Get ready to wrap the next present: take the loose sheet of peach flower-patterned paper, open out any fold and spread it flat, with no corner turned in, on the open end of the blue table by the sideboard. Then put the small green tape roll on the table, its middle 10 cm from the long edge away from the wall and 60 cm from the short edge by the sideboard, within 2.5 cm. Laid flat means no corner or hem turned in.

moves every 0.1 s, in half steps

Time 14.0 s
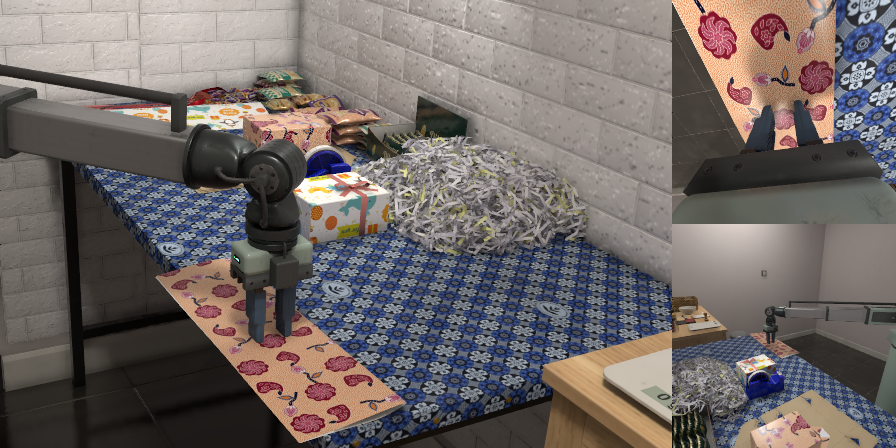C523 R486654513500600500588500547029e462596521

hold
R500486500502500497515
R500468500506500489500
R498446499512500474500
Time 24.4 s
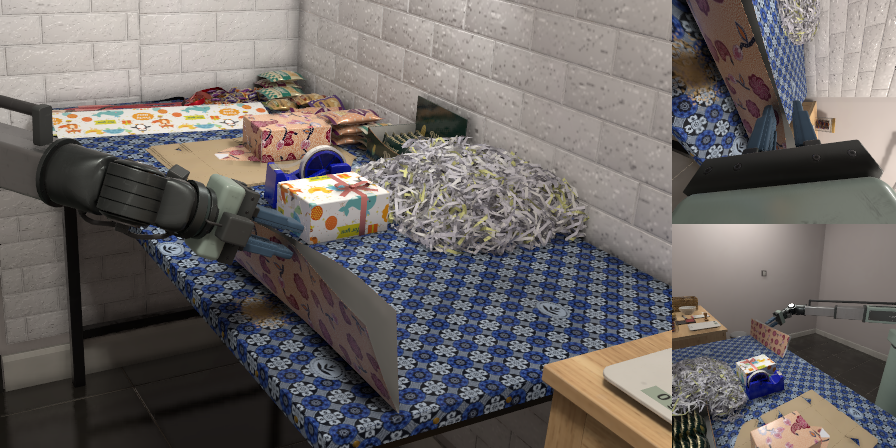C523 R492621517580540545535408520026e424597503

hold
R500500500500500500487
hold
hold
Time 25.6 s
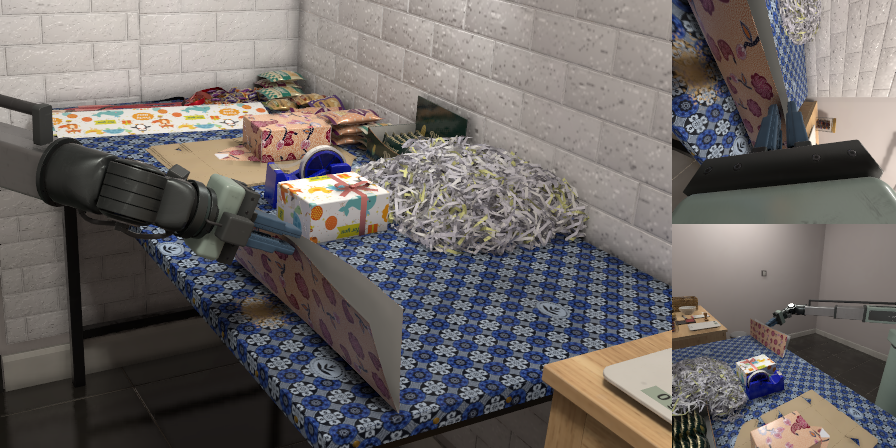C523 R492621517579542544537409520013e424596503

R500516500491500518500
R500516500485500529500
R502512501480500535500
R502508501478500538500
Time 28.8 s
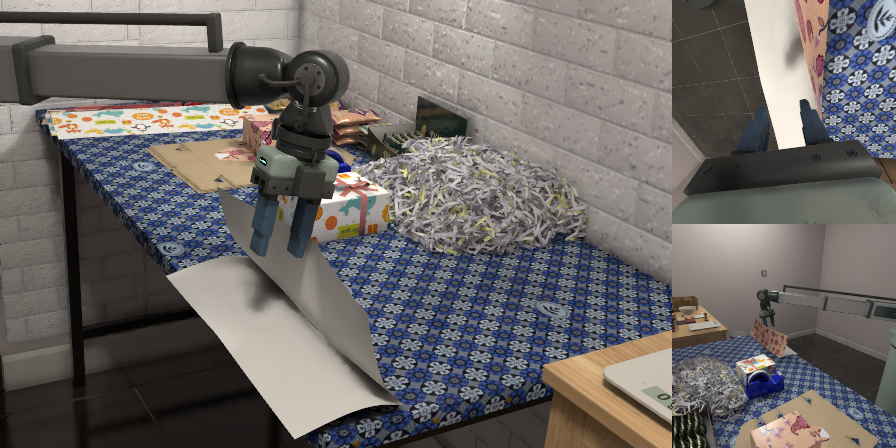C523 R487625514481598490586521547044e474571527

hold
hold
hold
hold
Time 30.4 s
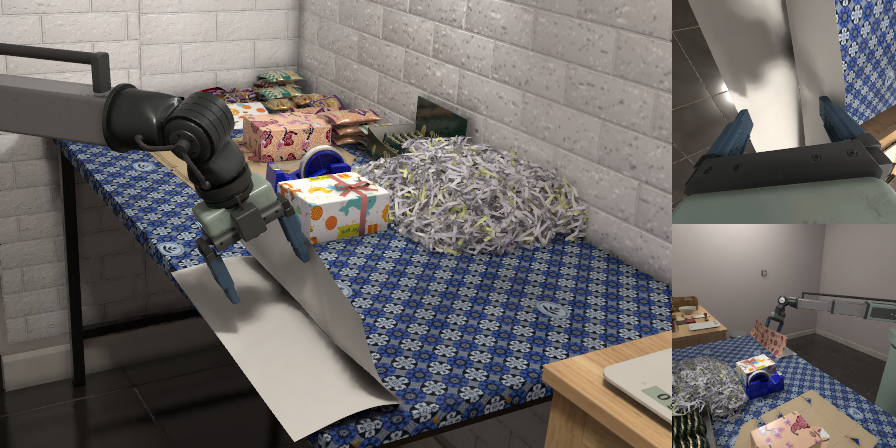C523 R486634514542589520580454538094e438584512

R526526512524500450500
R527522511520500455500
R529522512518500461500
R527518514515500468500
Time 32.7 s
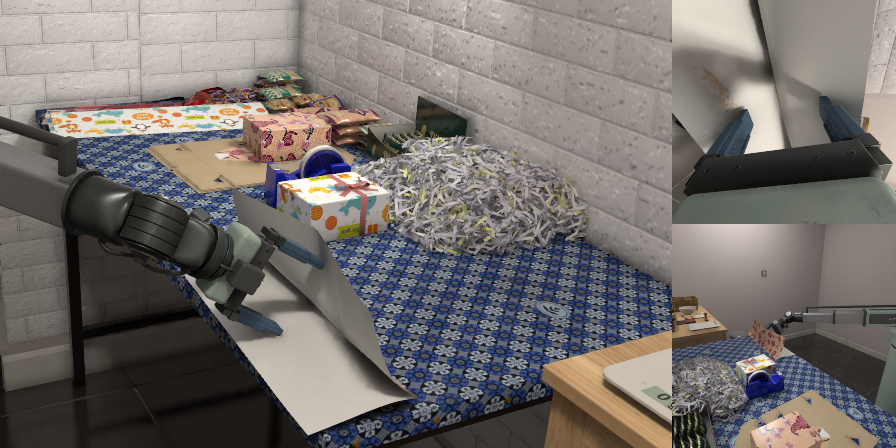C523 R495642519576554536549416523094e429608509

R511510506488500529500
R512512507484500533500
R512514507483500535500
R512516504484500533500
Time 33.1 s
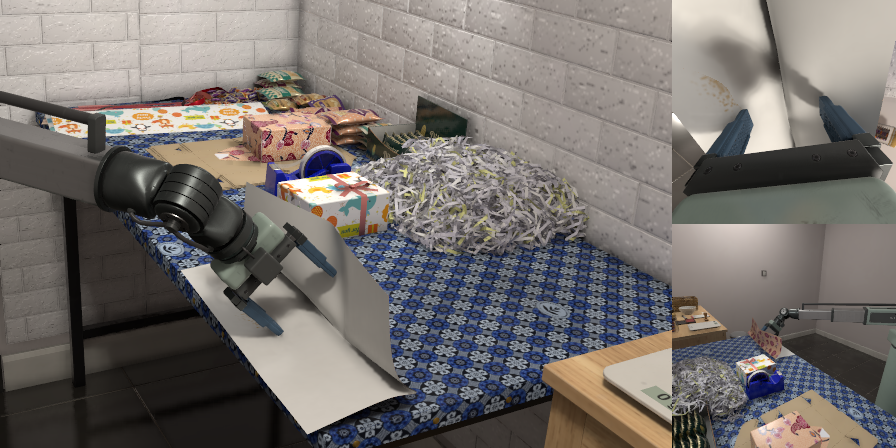C523 R497644520561574529567433532094e439600513

R511516506486500535500
R509516505485500536500
R509518505483500535500
R508518503484500533500
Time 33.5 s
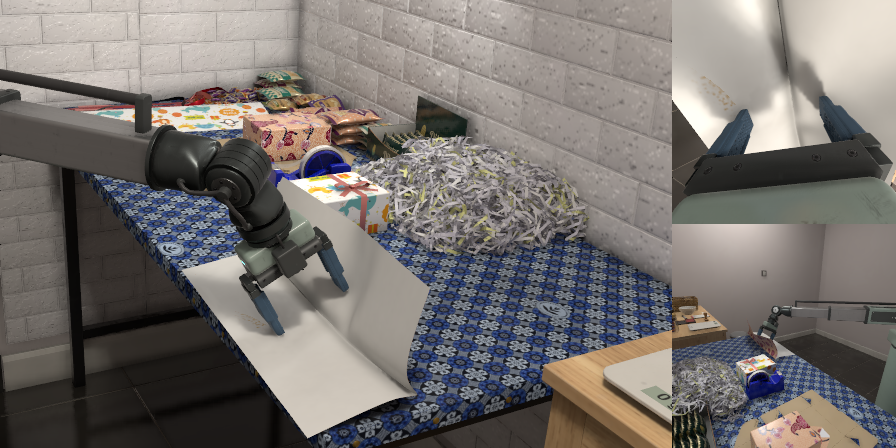C523 R499648521539590519581456539094e453595519

R506518502484500533500
R506518502484500533500
R505520504485500536500
R503520502486500535500
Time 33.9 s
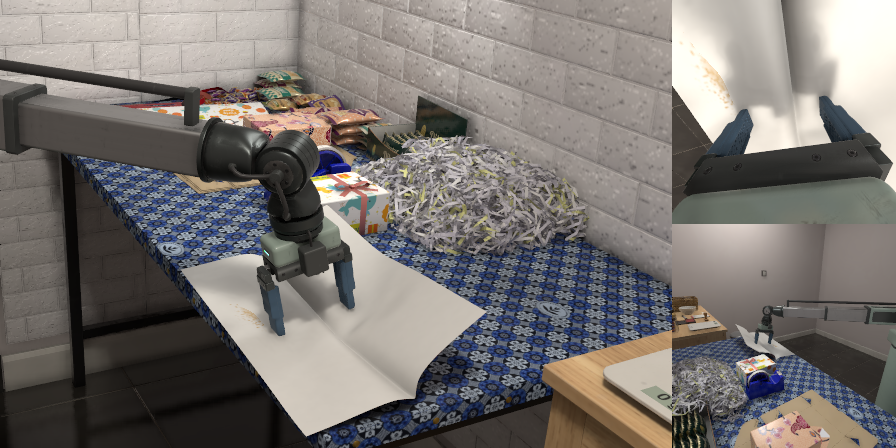C523 R500652521515599507589483542094e468594524

R503518502485500532500
R500510500491500518500
R500504500
R500502500500500500500
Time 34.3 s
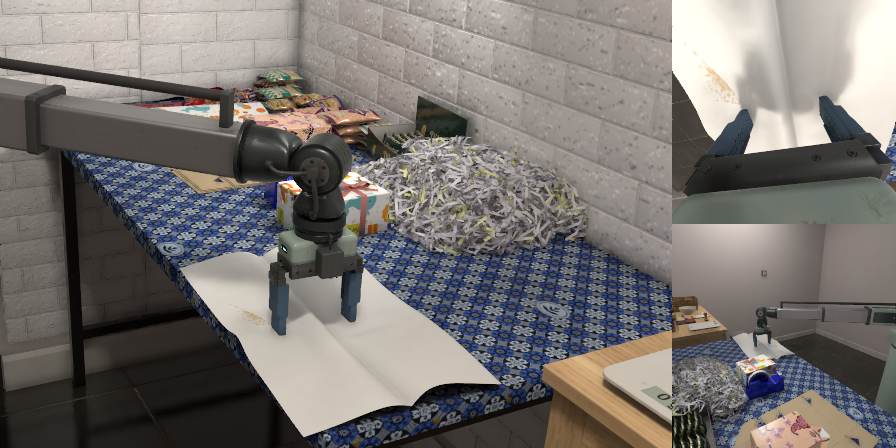C523 R501654521500600500590500543094e476596528

hold
hold
R500500500500500500500
hold
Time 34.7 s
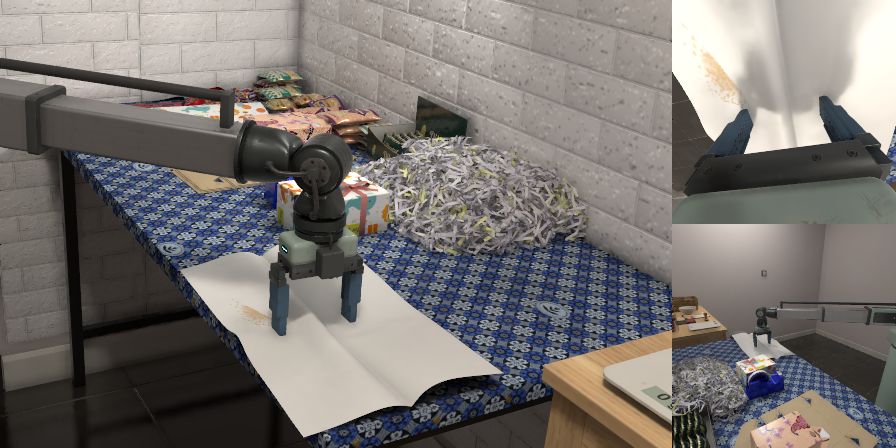C523 R501654521500600500590500543094e476596528

hold
hold
hold
hold
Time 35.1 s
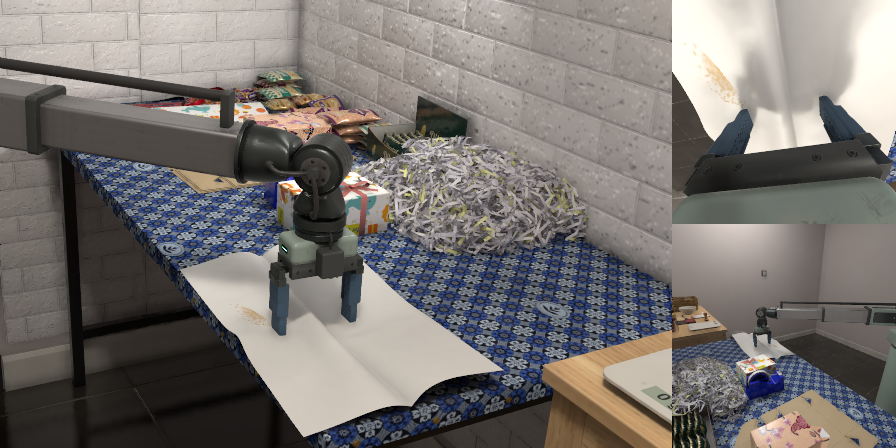C523 R501654521500600500590500543094e476596528

hold
hold
hold
hold
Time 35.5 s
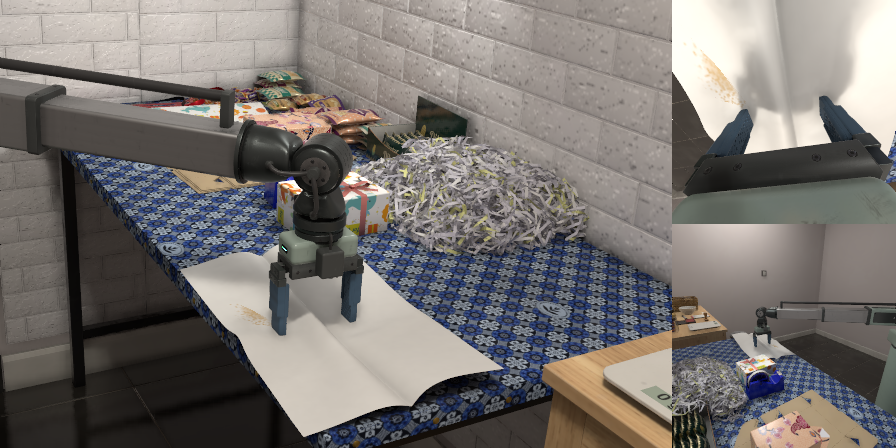C523 R501654521500600500590500543094e476596528

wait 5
R500504500
R502504501
R511504506500498500500
R523506513500494500500
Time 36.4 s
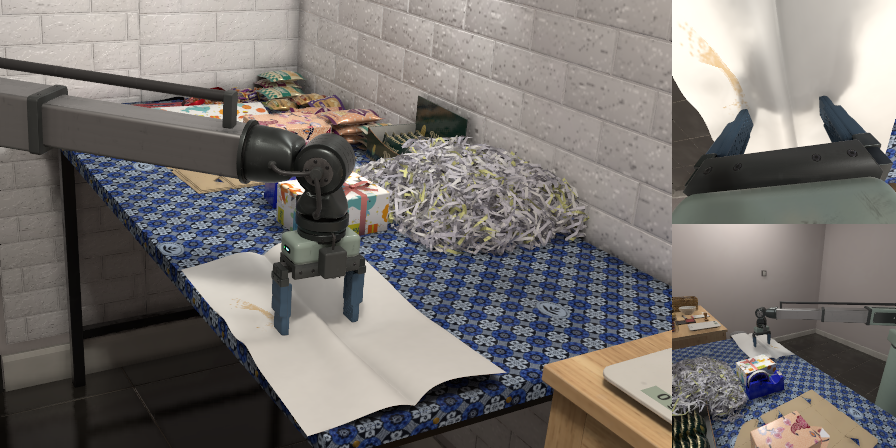C523 R502654522500600500590500544094e477596529

R540506521500492500500
R552506528500492500500
R547506524500494500500
R535506520500494500500
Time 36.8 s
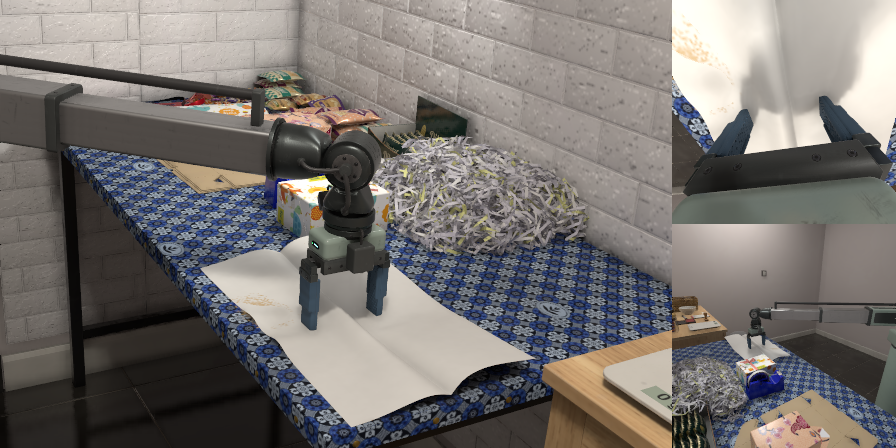C523 R510654527500600500588500548094e486596533

R521506512
R511506506500498500500
R502506501
hold
R500498500
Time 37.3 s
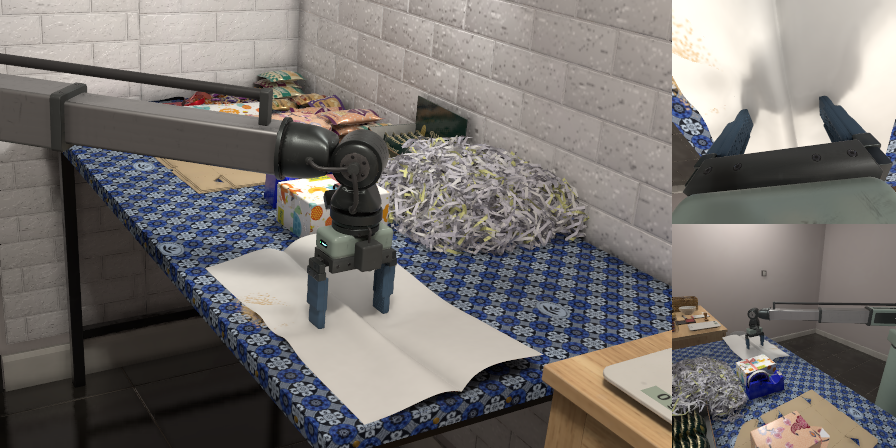C523 R513654528500600500587500550094e489596534

R500478500
R500456500
R500460500
hold
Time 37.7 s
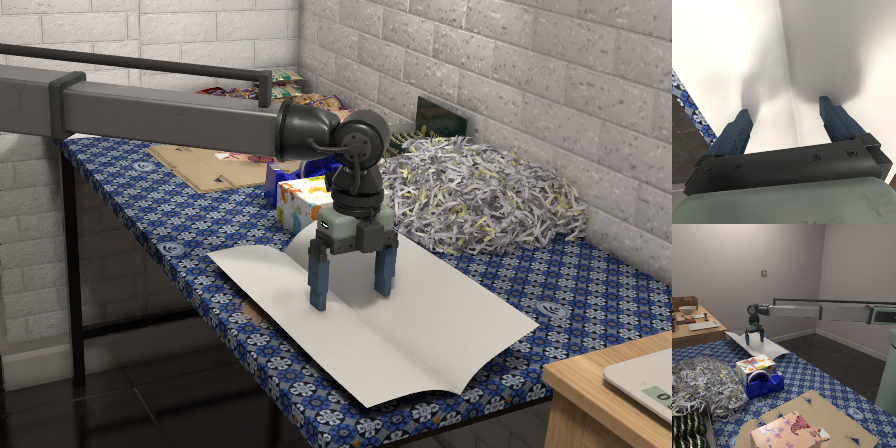C523 R513647528500600500587500550094e489590534

hold
hold
hold
R506492499500504500460
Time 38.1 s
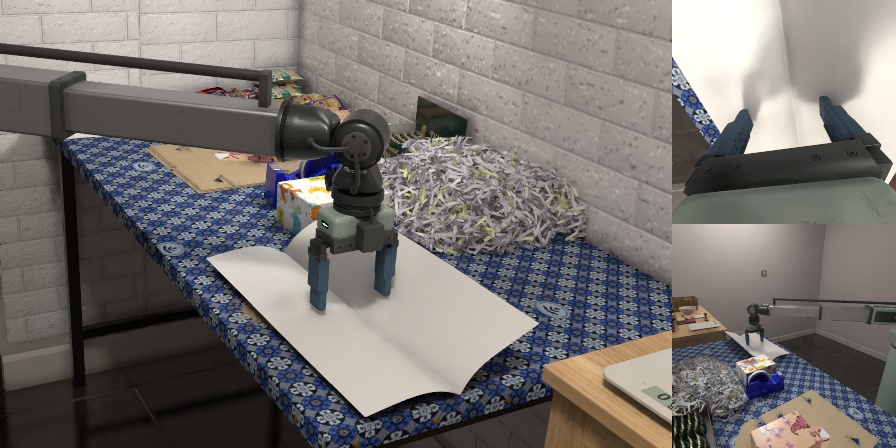C523 R513647528500600500587500549094e489590534

R511484499500506500460
R514488498500504500460
R512496497
R508502499500500500460
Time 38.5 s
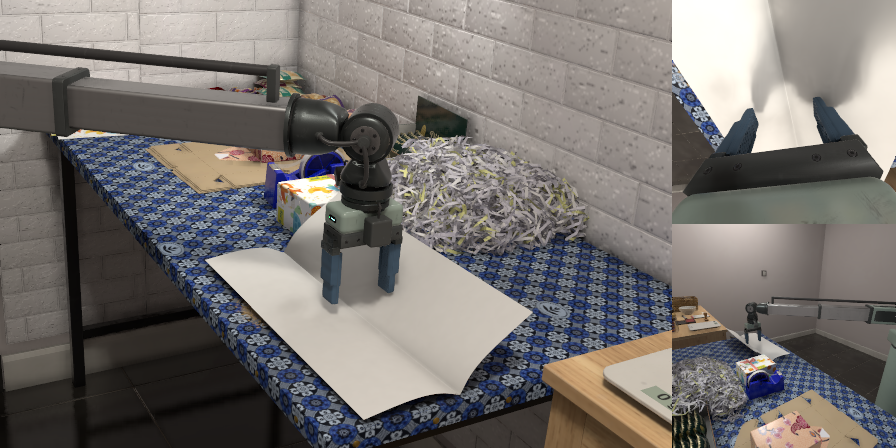C523 R516645528500600500588500547074e491588534

R503506500500500500460
R500510500500500500460
R500512500500500500464
R500516500
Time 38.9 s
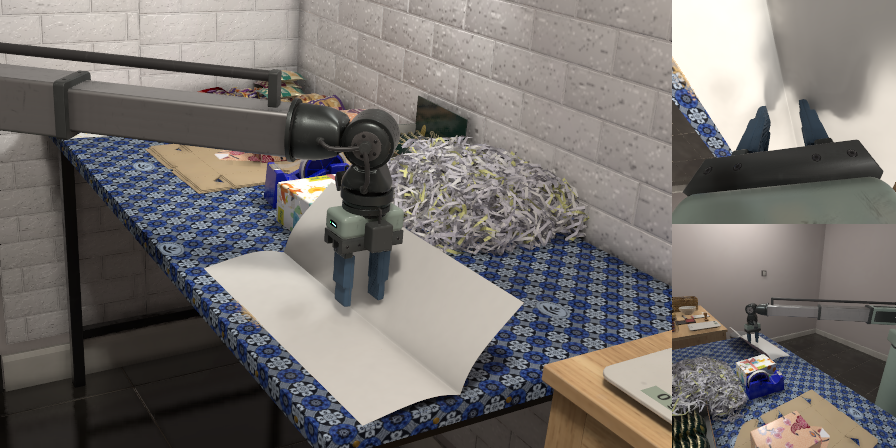C523 R516647528500600500588500547042e492589534

R500520500
R500524500
R500522500
R500522500
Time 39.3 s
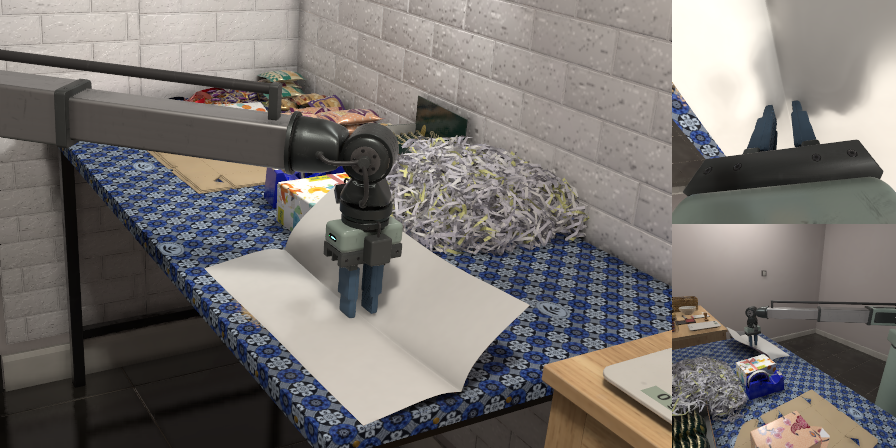C523 R516652528500600500588500547024e492594534

R500520500
R500512500
R500506500
hold
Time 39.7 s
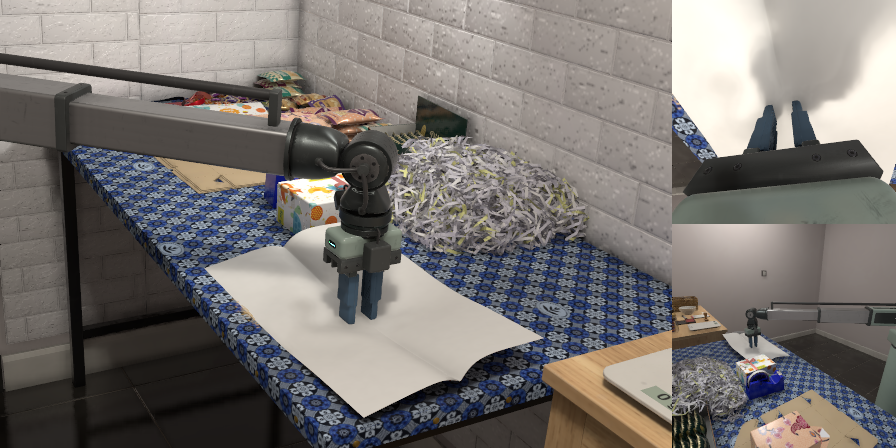C523 R516654528500600500588500547024e492596534

hold
hold
hold
hold
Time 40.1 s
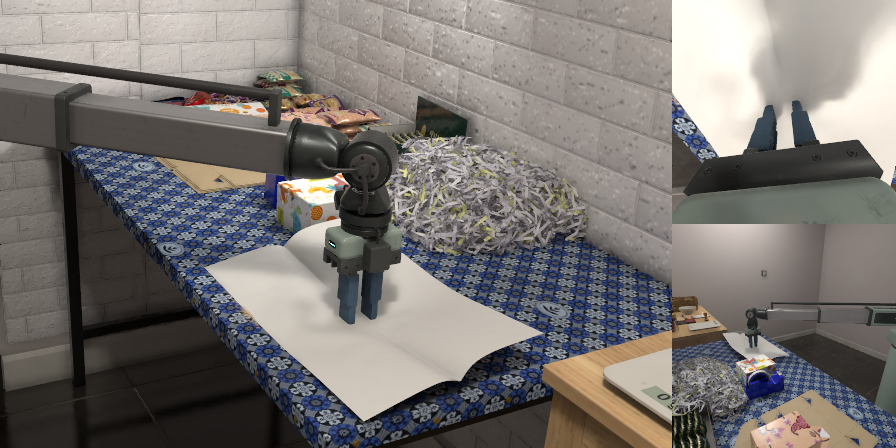C523 R516654528500600500588500547024e492596534

hold
hold
hold
hold
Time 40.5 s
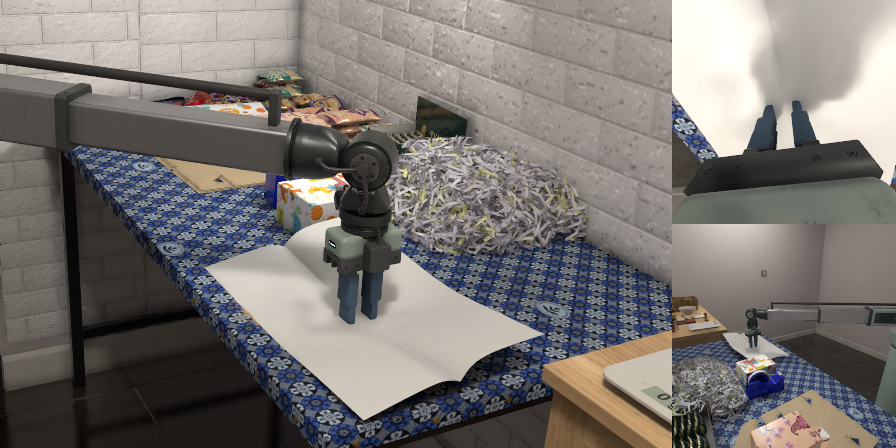C523 R516654528500600500588500547024e492596534

hold
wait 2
R500484500
R507466485500502500500
R541464421
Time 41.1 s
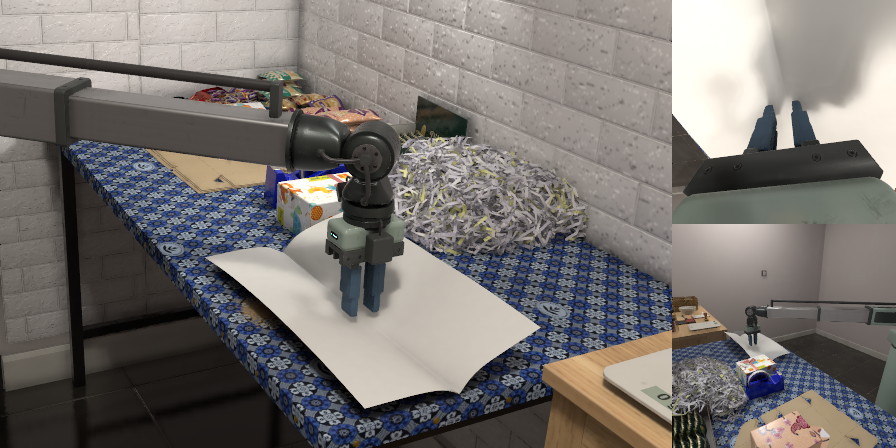C523 R517649525500600500589500546024e492593533

R579474353
R594486324
R590498329
R556520389
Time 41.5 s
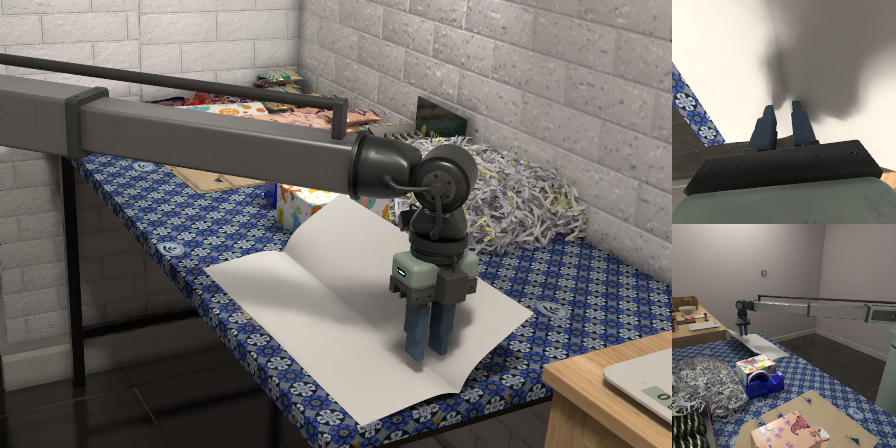C523 R535647493500600500589500546024e511589501

R519538459
R500538497
R497528500
R498516503
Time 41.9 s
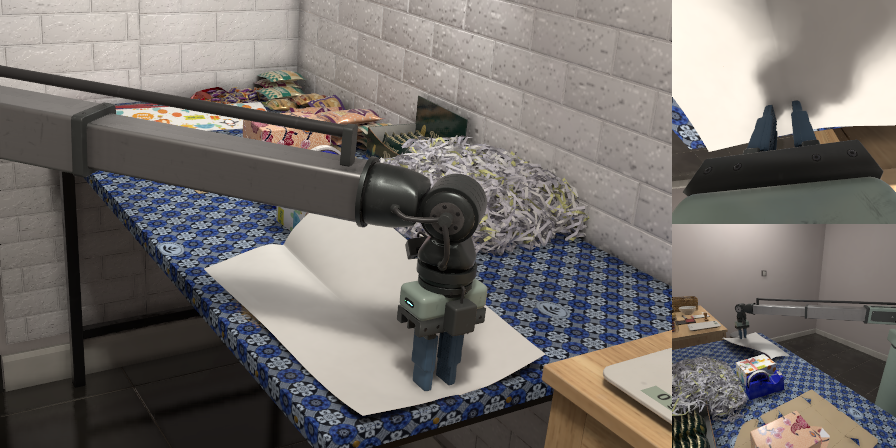C523 R537654487500600500589500546024e514596496

R500504503
R500488503
R495468509
R466462570
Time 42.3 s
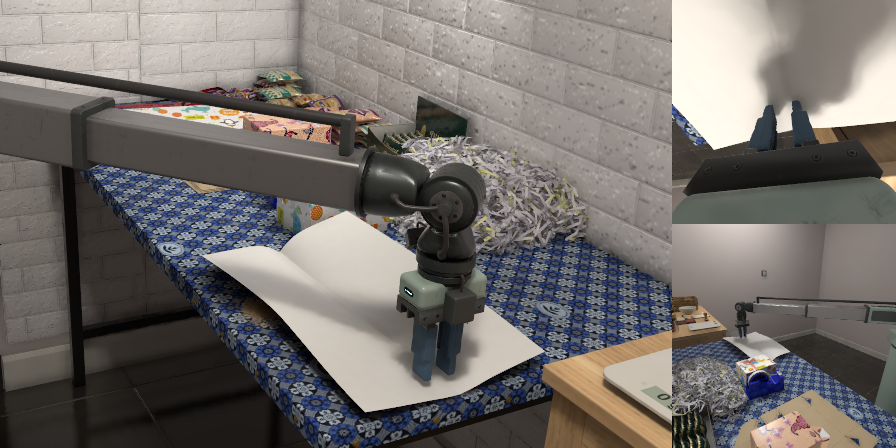C523 R536650490500600500589500546024e514593497

R435472632
R444502608
R476532540
R499542504
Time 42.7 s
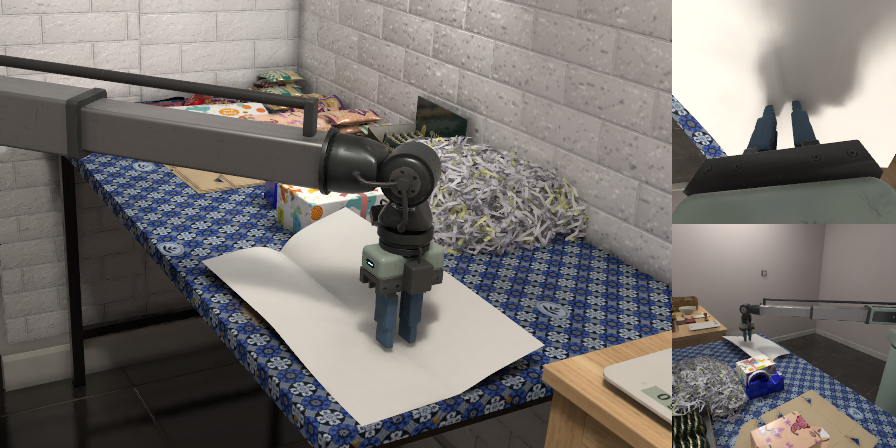C523 R527652507500600500589500546024e503593514

R503528500
R500514500
R500504500
R500488500
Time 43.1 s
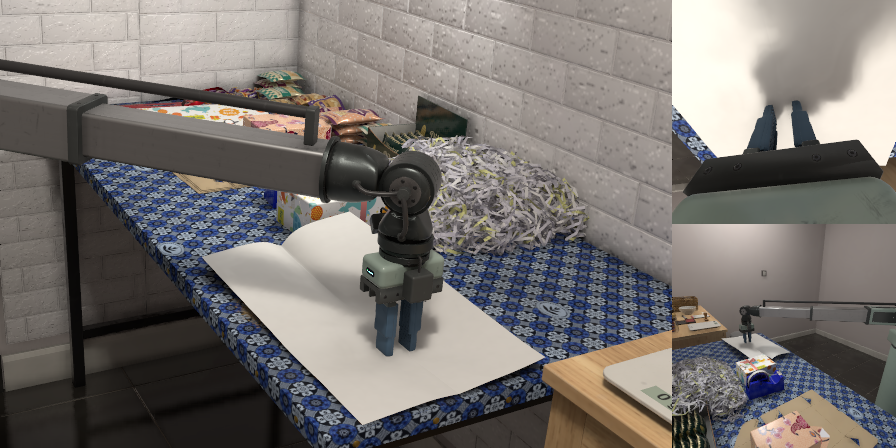C523 R527654507500600500589500546024e503596514

R495468509
R463462573
R426470648
R401484689
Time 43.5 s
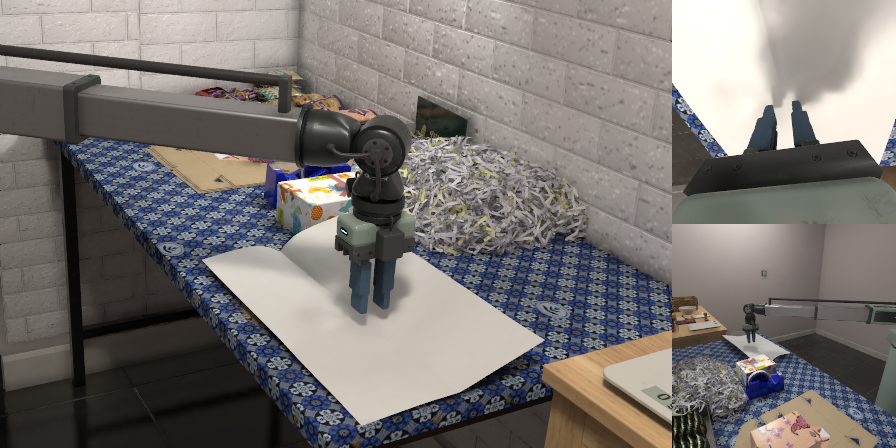C523 R517647528500600500589500546024e495590529

R404498682
R437520623
R477538546
R500540503
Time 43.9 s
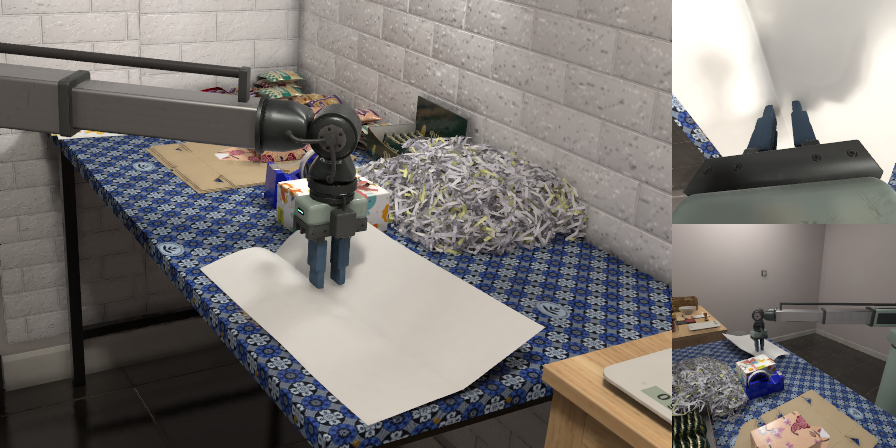C523 R505652549500600500589500546024e480593553

R501528498
R501516498
R501504498
R501488498
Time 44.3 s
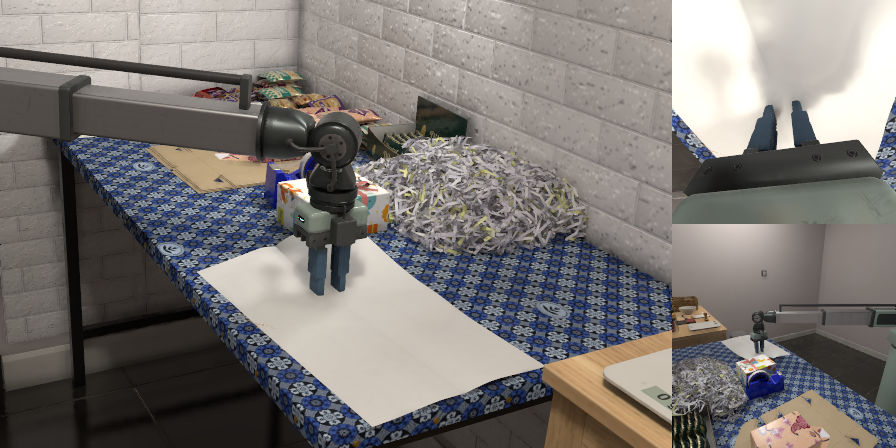C523 R505654549500600500589500546024e481596553

R495468506
R462462572
R428472642
R440504616
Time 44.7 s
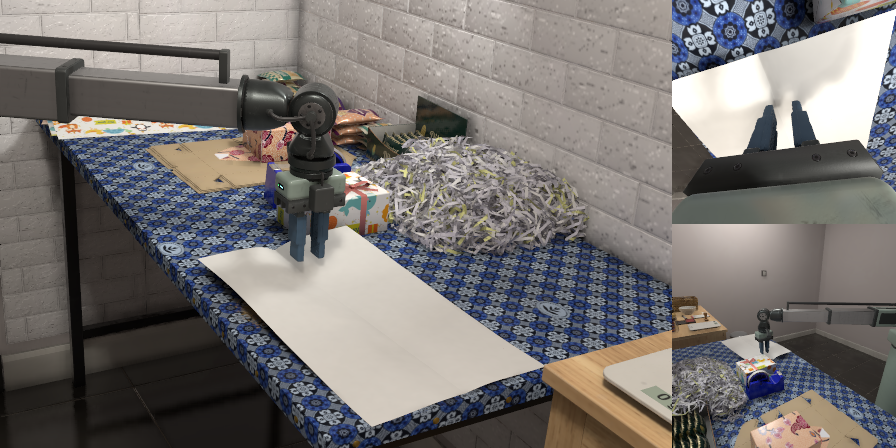C523 R495648567500600500589500546024e473590566

R475534549
R499540504
R501526498
R501516498
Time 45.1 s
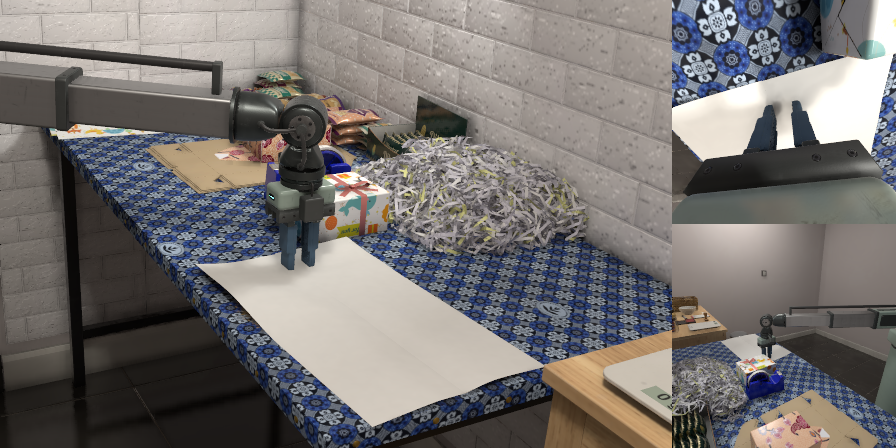C523 R494654570500600500589500546024e469596572

R500504500
R500484500
R500460500
R500464500
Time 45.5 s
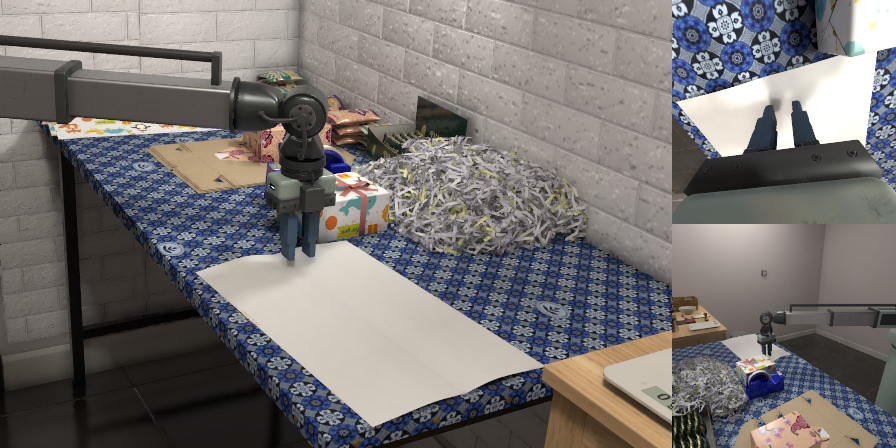C523 R494649570500600500589500546024e469592571

R500484500
hold
hold
hold
R500480500500500500528
